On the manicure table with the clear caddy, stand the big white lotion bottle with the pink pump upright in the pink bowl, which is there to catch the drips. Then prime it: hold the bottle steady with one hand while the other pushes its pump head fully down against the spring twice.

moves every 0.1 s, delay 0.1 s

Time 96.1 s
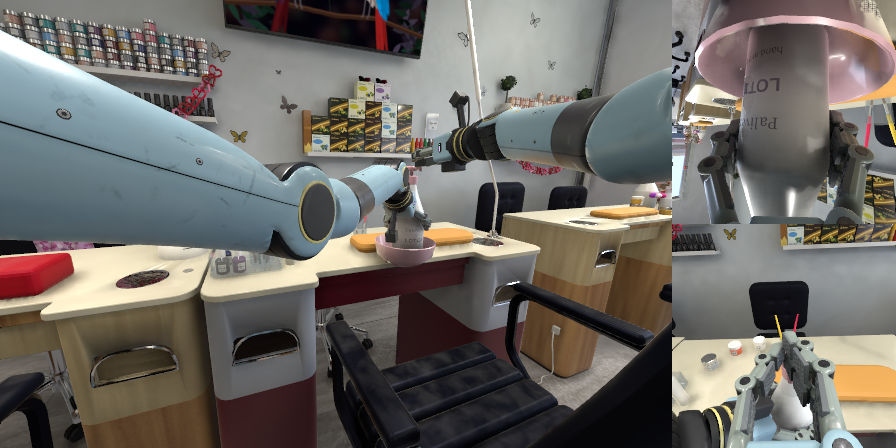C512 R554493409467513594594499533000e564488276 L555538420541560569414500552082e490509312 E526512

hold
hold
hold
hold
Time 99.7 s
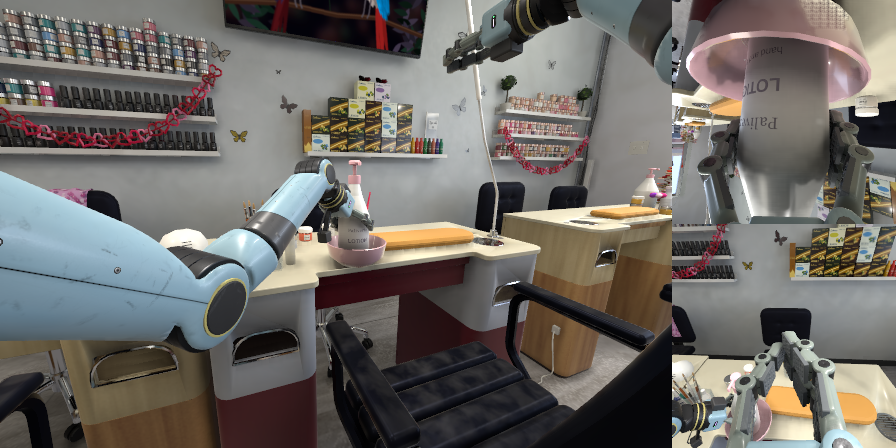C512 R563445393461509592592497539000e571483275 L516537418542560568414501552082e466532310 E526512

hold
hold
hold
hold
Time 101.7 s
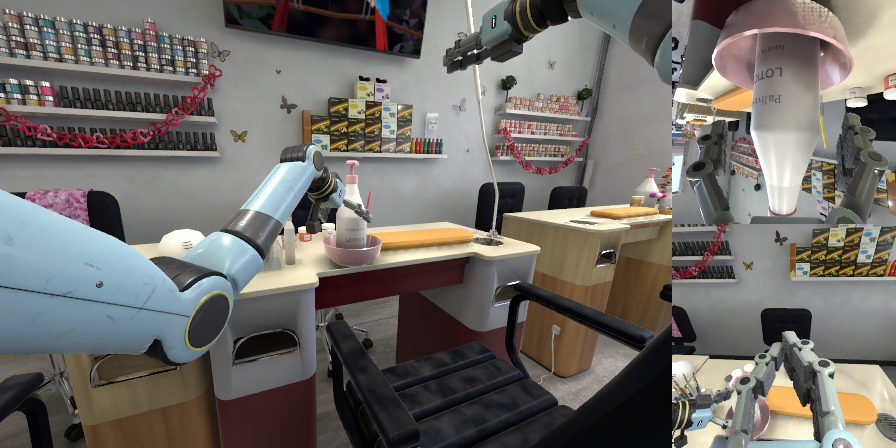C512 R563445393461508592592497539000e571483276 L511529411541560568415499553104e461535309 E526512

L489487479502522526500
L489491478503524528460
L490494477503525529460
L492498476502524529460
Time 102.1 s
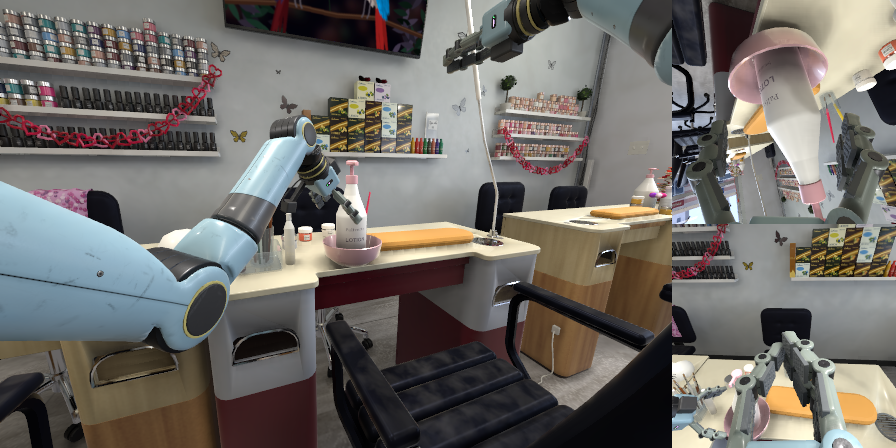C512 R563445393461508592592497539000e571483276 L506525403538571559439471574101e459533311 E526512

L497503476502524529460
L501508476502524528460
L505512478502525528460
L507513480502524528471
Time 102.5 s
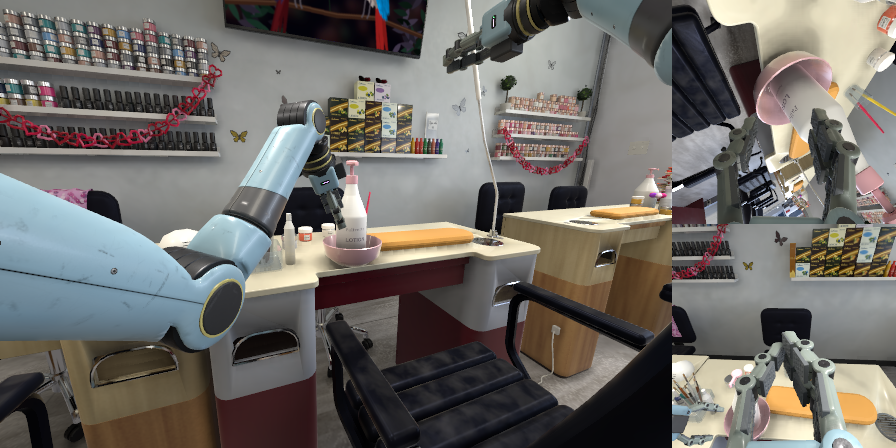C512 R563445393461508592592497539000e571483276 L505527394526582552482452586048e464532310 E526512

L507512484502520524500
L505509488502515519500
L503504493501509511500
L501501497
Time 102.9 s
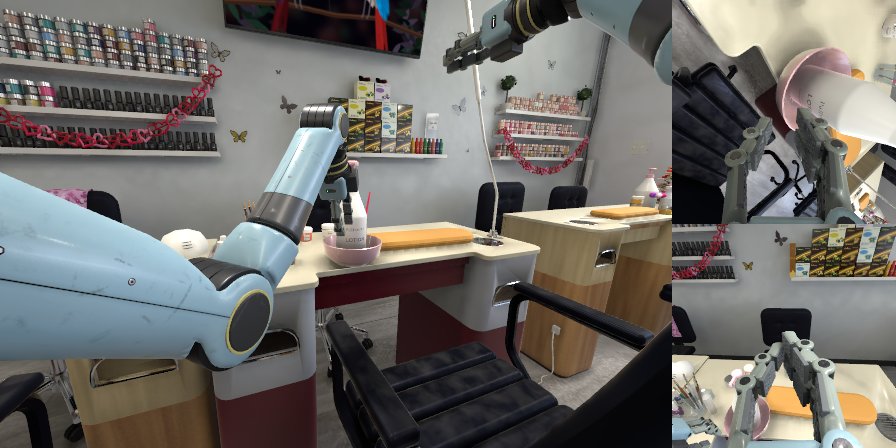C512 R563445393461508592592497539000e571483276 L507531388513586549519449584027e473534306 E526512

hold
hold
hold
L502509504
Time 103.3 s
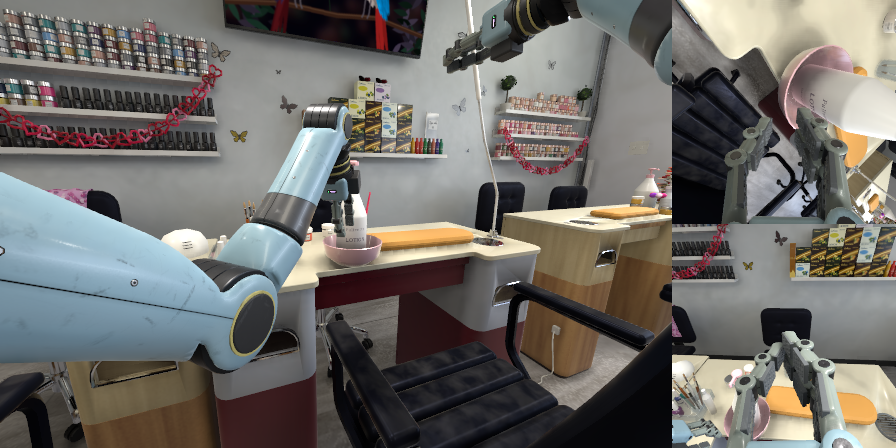C512 R563445393461508592592497539000e571483276 L508531388513586549521450584027e475534305 E526512

L504520510
L505532516
L506536519
L506538519
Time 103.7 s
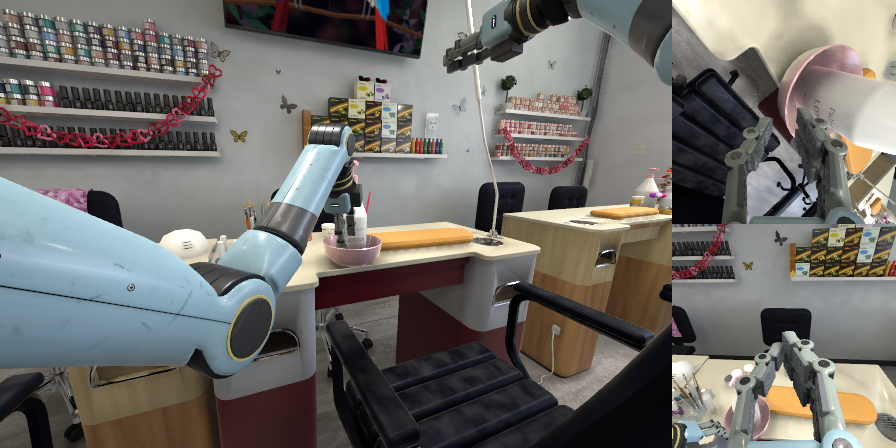C512 R563445393461508592592497539000e571483275 L509540392512587548521450584027e474534305 E526512

L505534518
L503525514
L502516509
R500499499 L502509505
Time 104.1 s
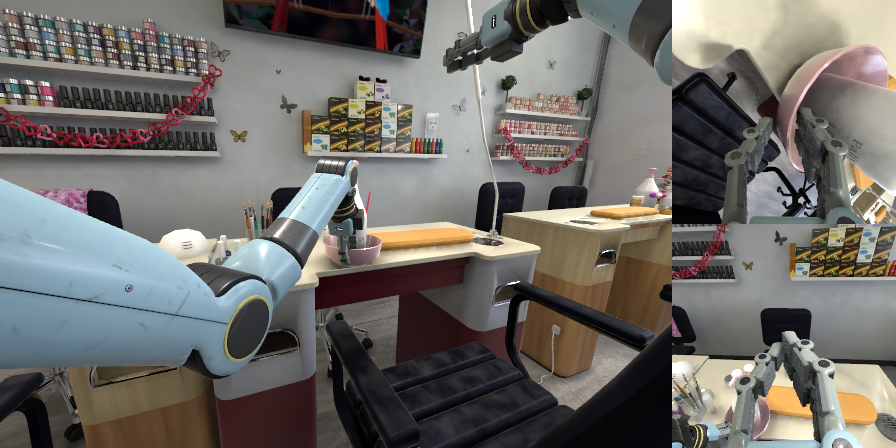C512 R563445393461508592592497539000e571483275 L511552399512587548521450584027e473535305 E526512

hold
L501501501
hold
hold
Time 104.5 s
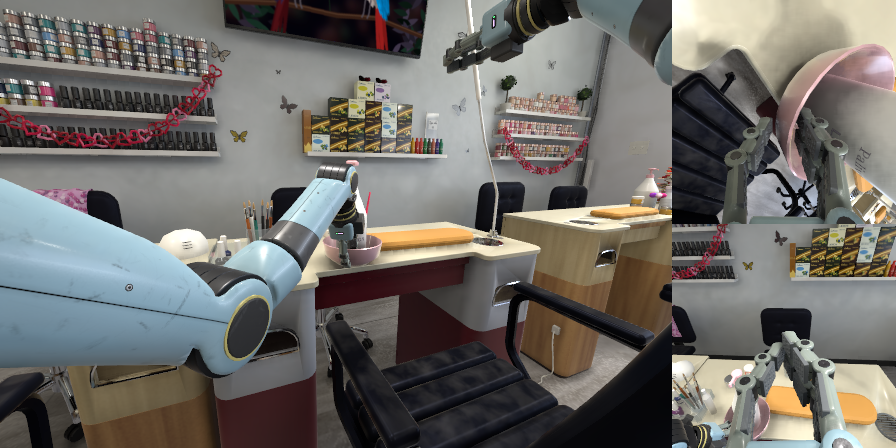C512 R563445393461508592592497539000e571483275 L511555400512586549521450584027e473535305 E526512

L500499500500500500473
hold
hold
hold
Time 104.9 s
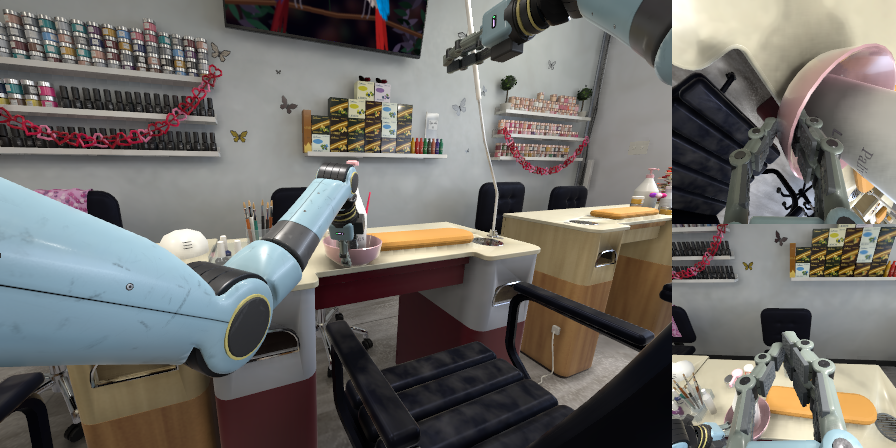C512 R563445393461508592592497539000e571483276 L511555400512587548521450584011e473534305 E526512

L500497500
hold
hold
hold
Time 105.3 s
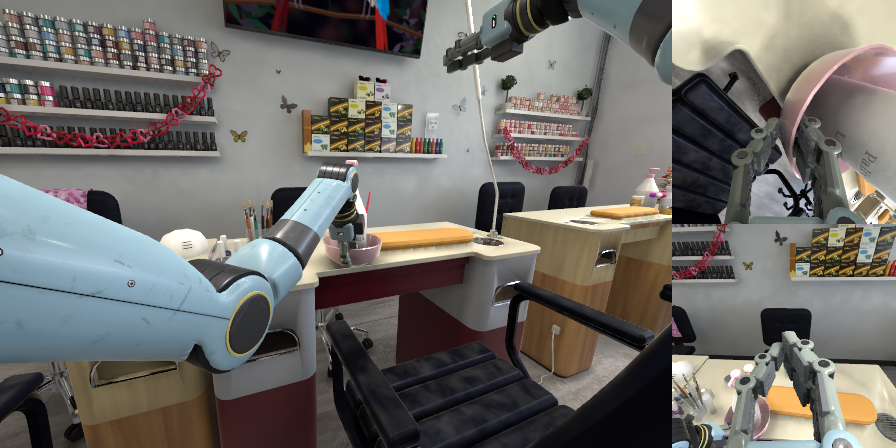C512 R563445393461508592592497539000e571483275 L511555400512588547521452585008e473534305 E526512

L500492500
L500488500
L500481500
L500478499
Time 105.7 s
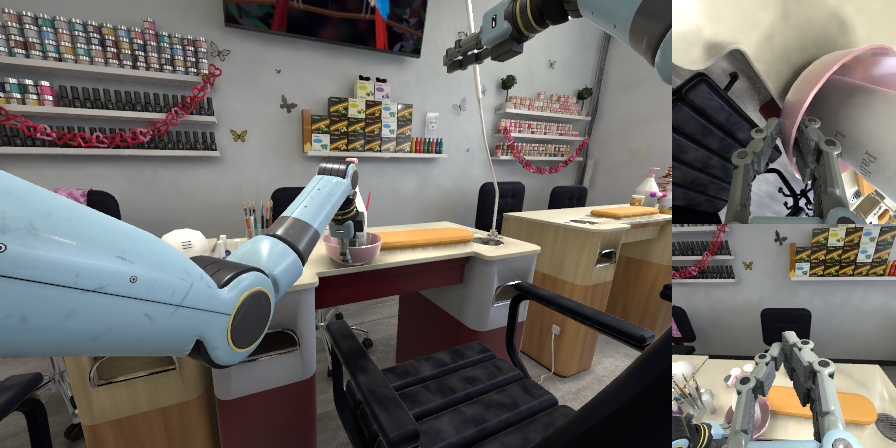C512 R563445393461509592592498539000e571483275 L511554400512588546521452585008e474533306 E526512

L500480498504500499500
hold
hold
hold
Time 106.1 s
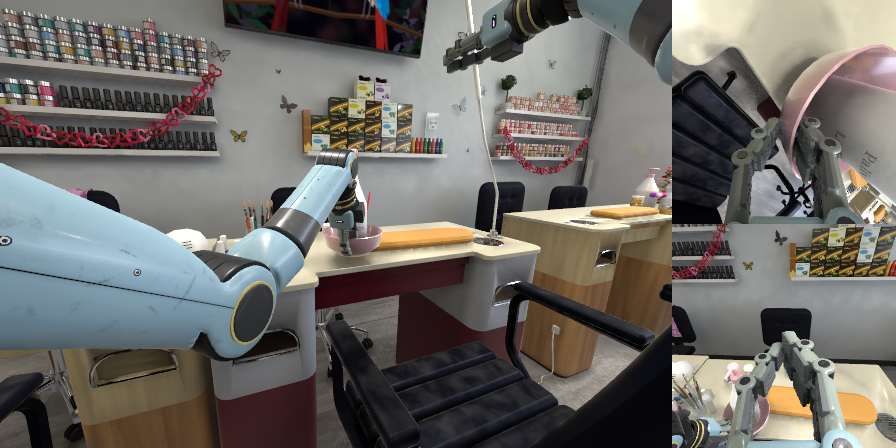C512 R563445393461509592592498539000e571483275 L511549400512587547521451585008e474532307 E526512

hold
L500495499504500499500
hold
hold
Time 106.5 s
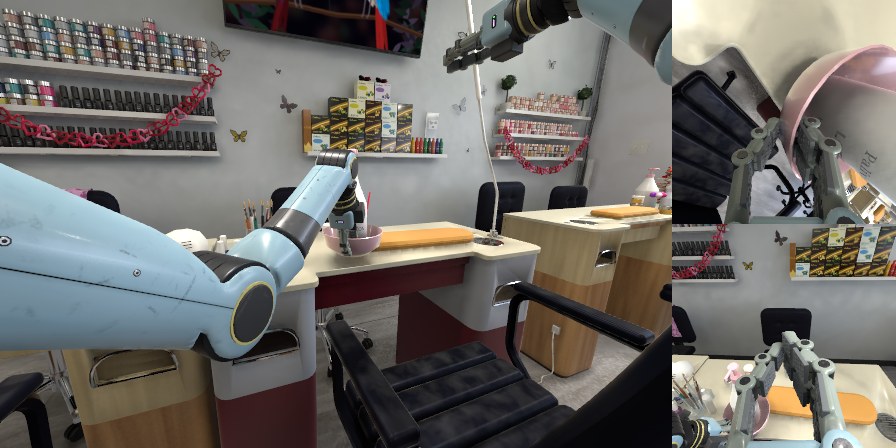C512 R563445393461509592592498539000e571483275 L511549400513587548521451584008e474532307 E526512

L500497499503500500500
hold
hold
hold
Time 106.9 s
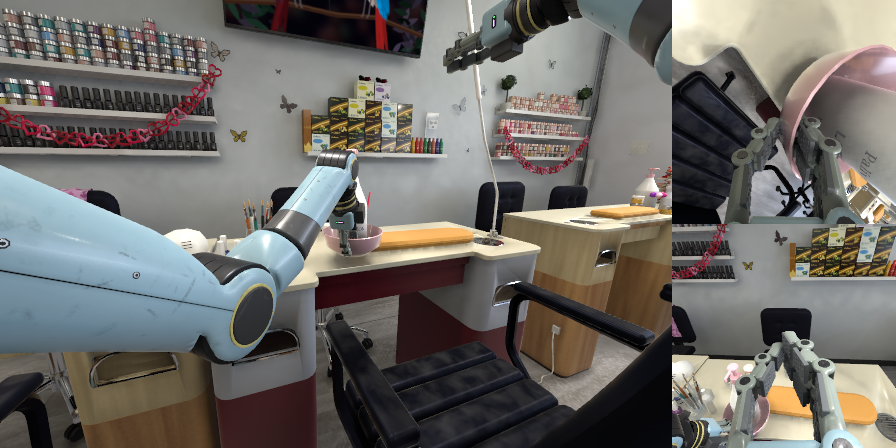C512 R563445393461509592592498539000e571483275 L512549400512587548521450584008e474532306 E526512

hold
hold
hold
hold
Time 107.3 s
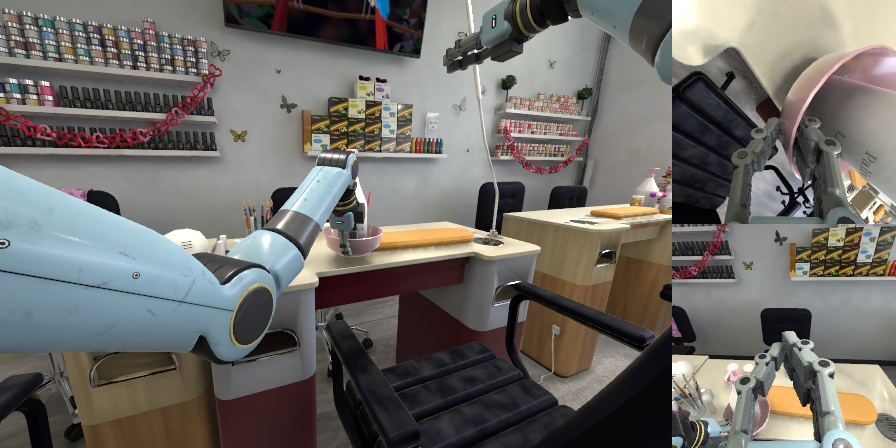C512 R563445393461509592592498539000e571483275 L512549400512587548521450584008e474532306 E526512

hold
L498488500
L497479502503499499500
L496464505504498499500
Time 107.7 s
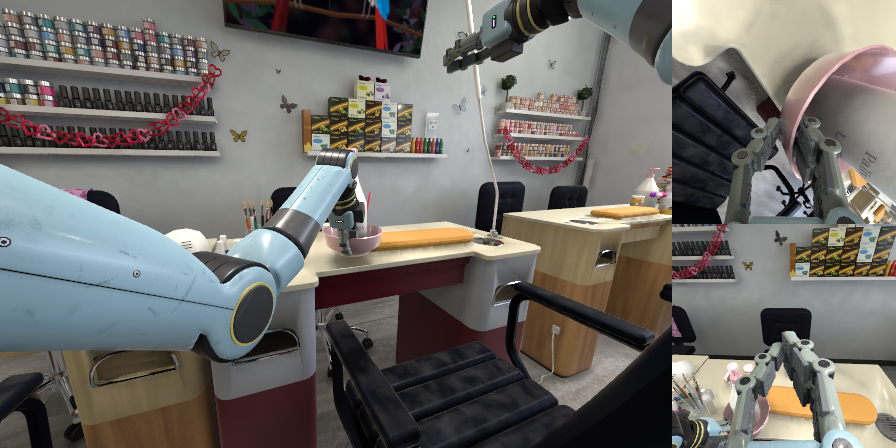C512 R563445393461509592592498539000e571483275 L511547400512587548521451584008e474532307 E526512

L495455506
L493449507503498500500
L490450508503498500500
L485453511503497499500
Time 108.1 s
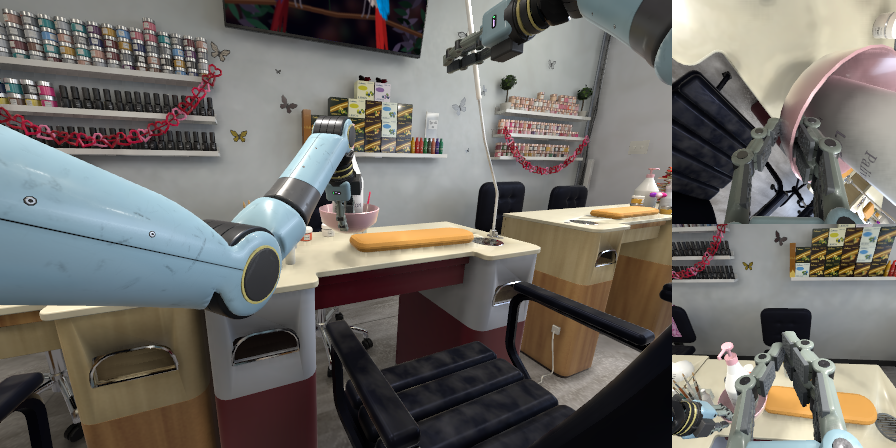C512 R563445393461508592592498539000e571483275 L509534402511587549519450585008e475524312 E526512

L479456514
L471465517503498499500
L465473520503498500500
L460483521503497500500
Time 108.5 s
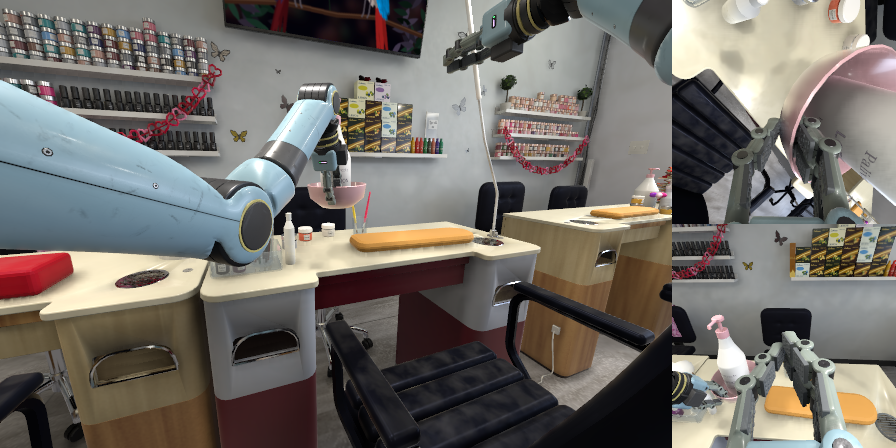C512 R563445393461508592592498539000e571483275 L500517409510587549516450585008e471513319 E526512

L458488521504497500500
L456493520504497500500
L456494519504497500500
L456494518
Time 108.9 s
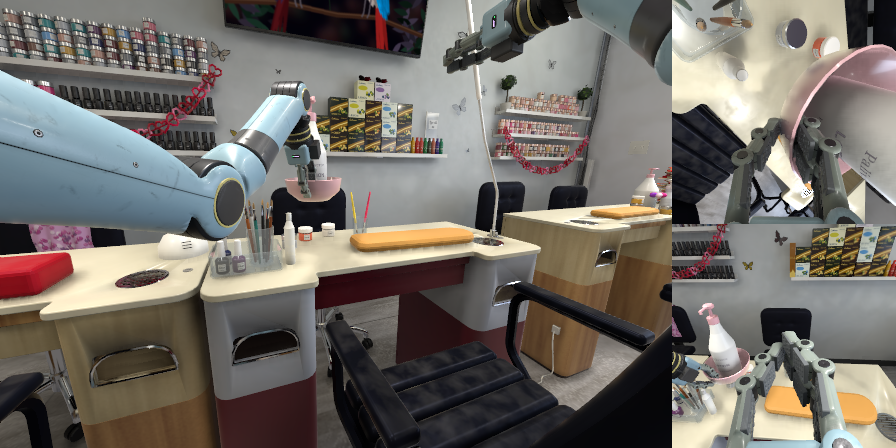C512 R563445393461509592592498539000e571483275 L483515418508587549513450586008e462507324 E526512

L455494517504498500500
L454495516503497500500
L454495515503497500500
L454496513
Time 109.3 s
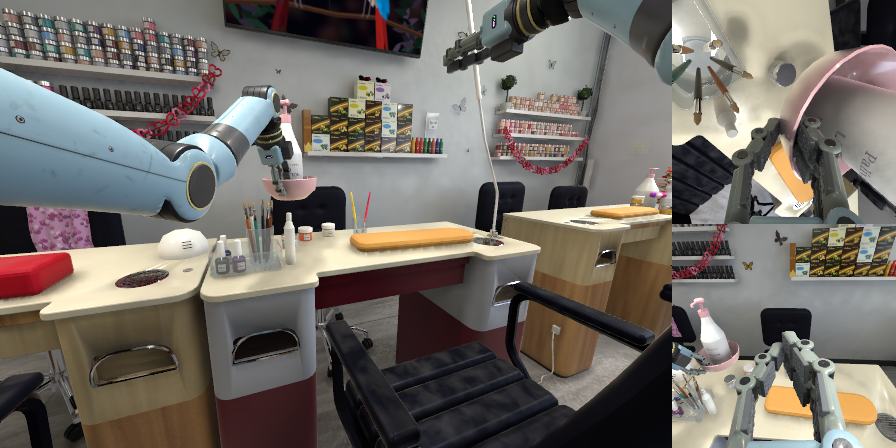C512 R563445393461509592592497539000e571483275 L467514424507587549511450586008e452502327 E526512

L454497512504499500500
L453499511
L454500510
L455505508
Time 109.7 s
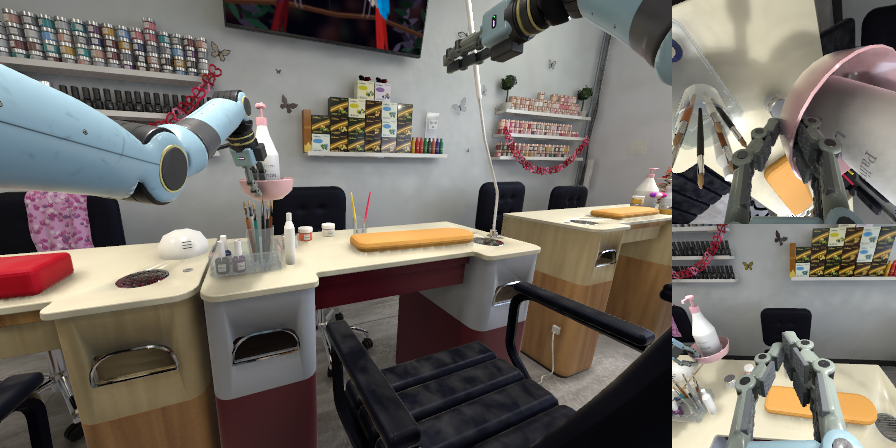C512 R563445393461509592592497539000e571483275 L449515430507587549509450586008e442497328 E526512

L458511507
L466524505
L475533504
L486541502
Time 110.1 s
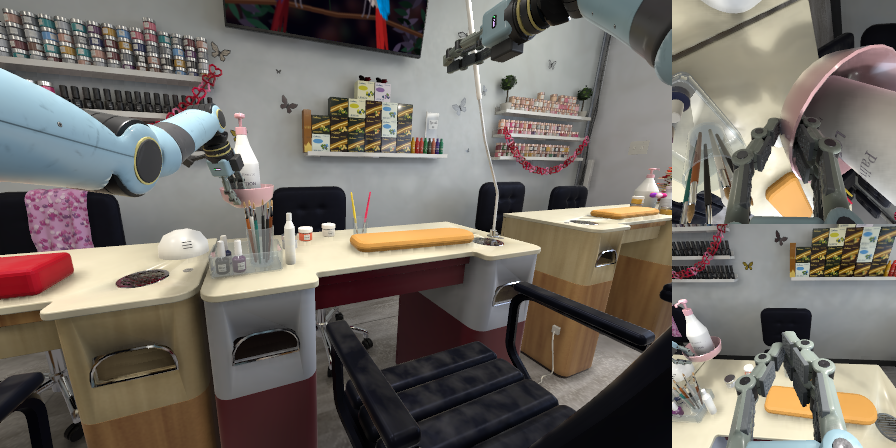C512 R563445393461509592592497539000e571483275 L432522433507586550509450586008e434494328 E526512

L493542501
L499544500
L500542500
L501535500
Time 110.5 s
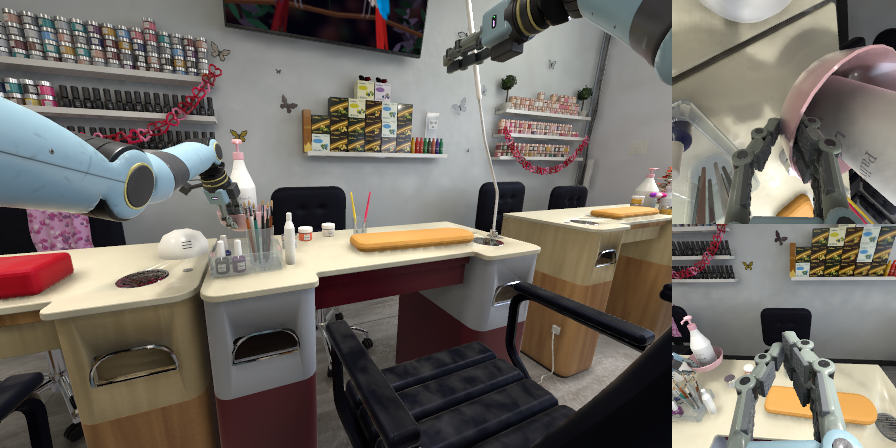C512 R563445393461509592592497539000e571483275 L428542433506586550509450586008e432501326 E526512

L501525500
L501516500
L500510500
L500506501
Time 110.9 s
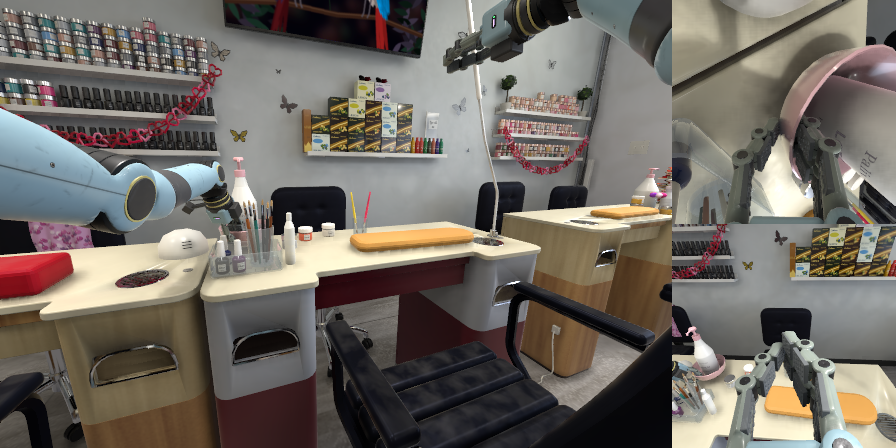C512 R563445393461509592592497539000e571483275 L428553433506586550509450586008e432505325 E526512

L500502501
hold
L500497500
hold
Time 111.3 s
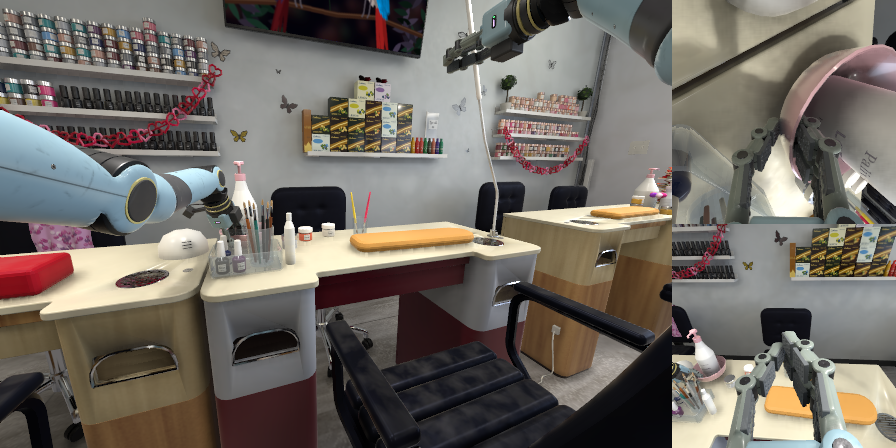C512 R563445393461509592592497539000e571483275 L428556433506586550509449586008e433505325 E526512

hold
hold
hold
hold
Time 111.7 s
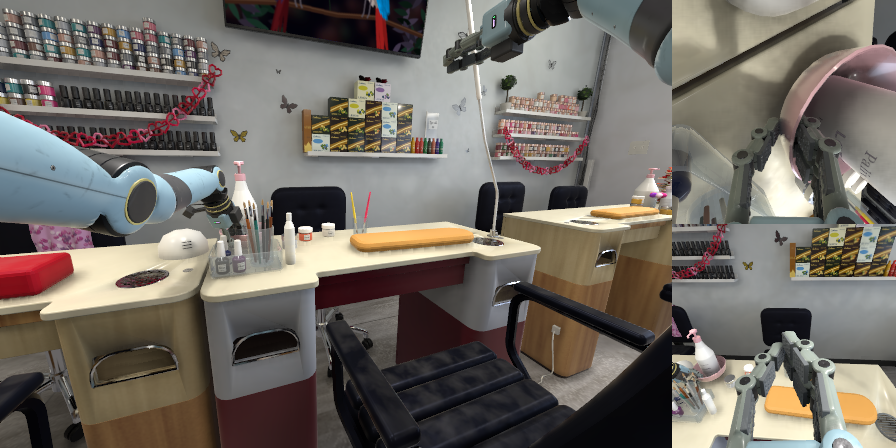C512 R563445393461509592592497539000e571483275 L428556433506586550509449586008e433506325 E526512

hold
hold
hold
hold
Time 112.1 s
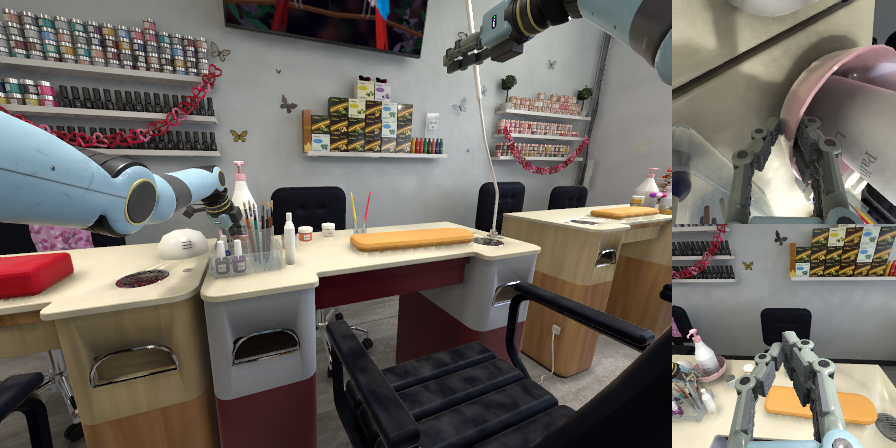C512 R563445393461509592592497539000e571483275 L428556433506586550509449586008e433506325 E526512

hold
L500498501
L500501501499500500518
hold
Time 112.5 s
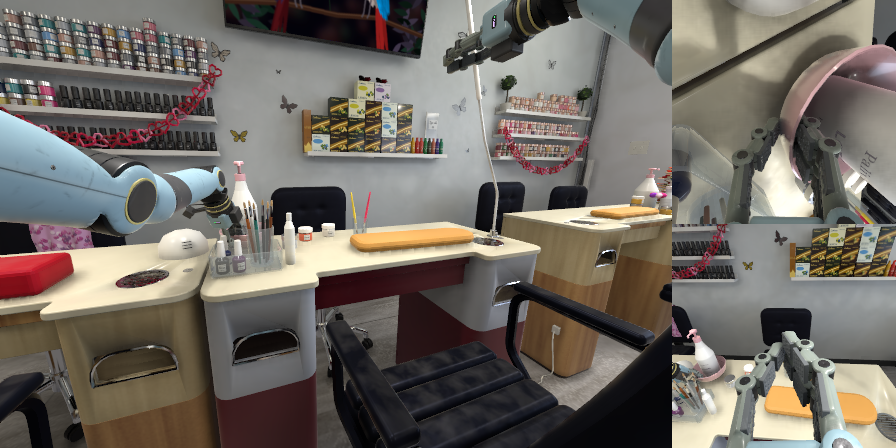C512 R563445393461508592592497539000e571483275 L428556433506586550509449586008e433506325 E526512

L500502500
hold
L499499500
L499493496
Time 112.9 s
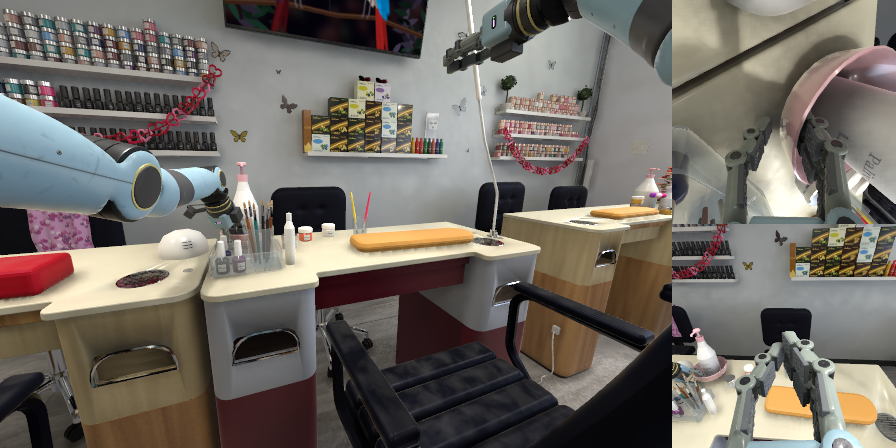C512 R563445393461508592592497539000e571483275 L428556434506587549509450586027e434502326 E526512

L499485491
L498474484
L498465479
L497460476500500500500
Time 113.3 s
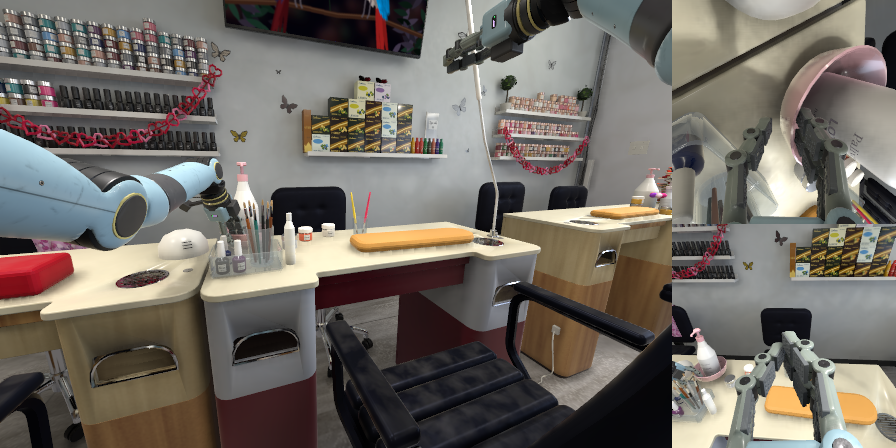C512 R563445393461509592592497539000e571483275 L428549430506586550509450586027e430509323 E526512

L497459474
L497460475
L497461476499500500500
L498465479
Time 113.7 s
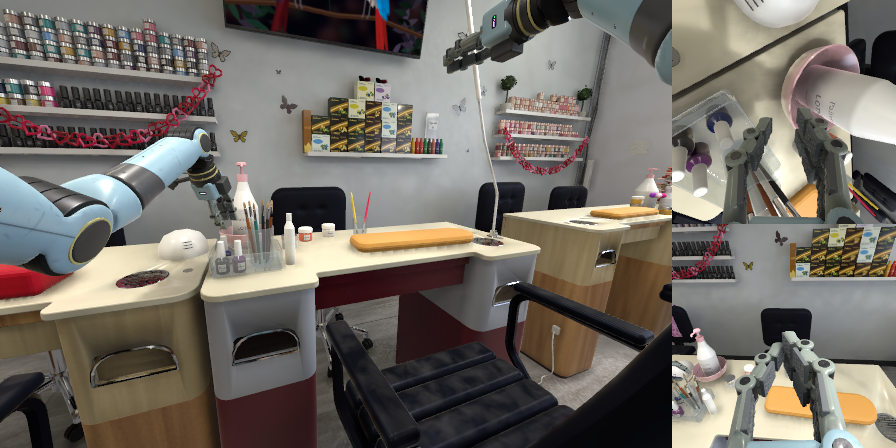C512 R563445393461508592592497539000e571483276 L427533420506586551509449586027e421515318 E526512

L498472483
L498484490
hold
hold
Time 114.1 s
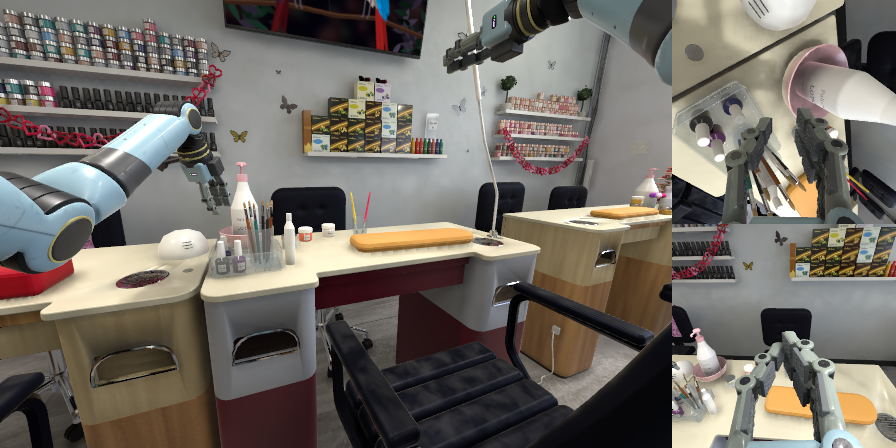C512 R563445393461508592592497539000e571483276 L426524415506586550509449586027e417514317 E526512

hold
hold
hold
hold
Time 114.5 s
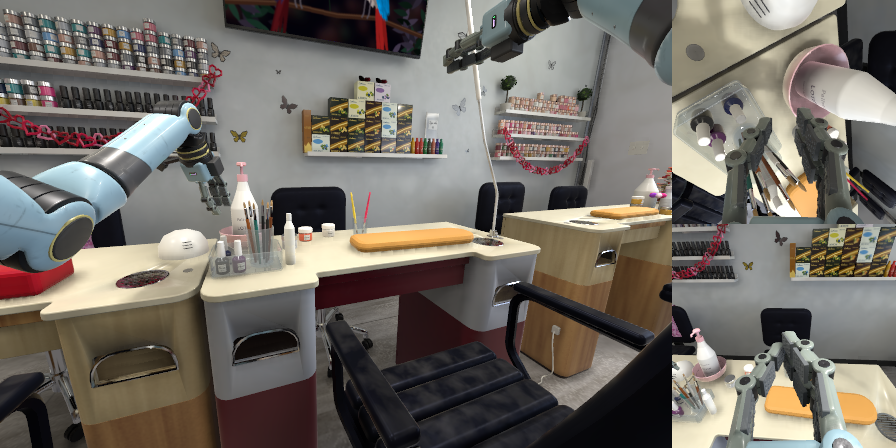C512 R563445393461508592592497539000e571483276 L426524415506587550509450586027e417513317 E526512

hold
hold
hold
hold
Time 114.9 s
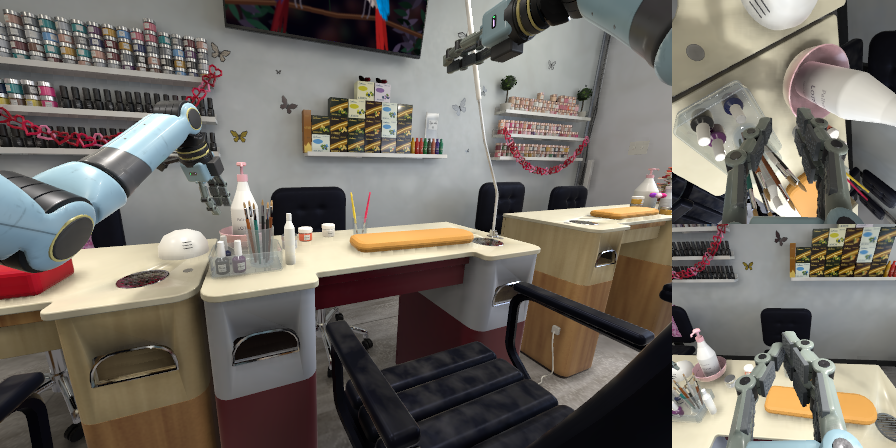C512 R563445393461508592592497539000e571483276 L426524415506587550509450586027e417513317 E526512

hold
hold
hold
hold
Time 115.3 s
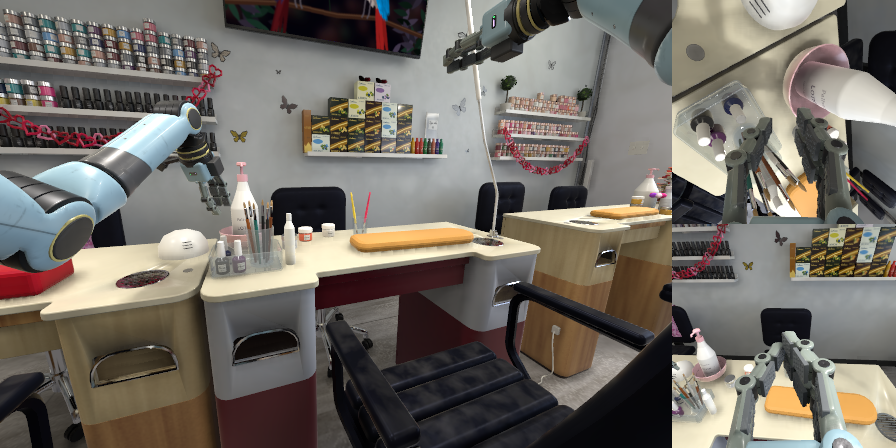C512 R563445393461508592592497539000e571483276 L426524415506587550509450586027e417513317 E526512

hold
hold
hold
hold
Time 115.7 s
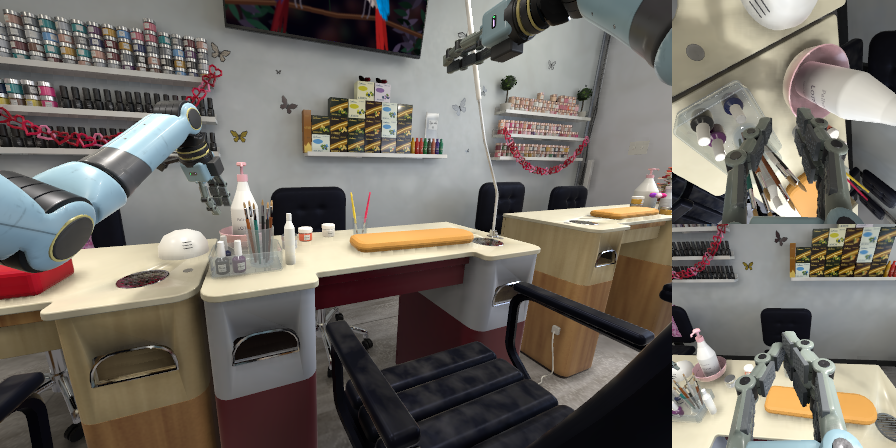C512 R563445393461508592592497539000e571483276 L426524415506587550509450586027e417513317 E526512

done
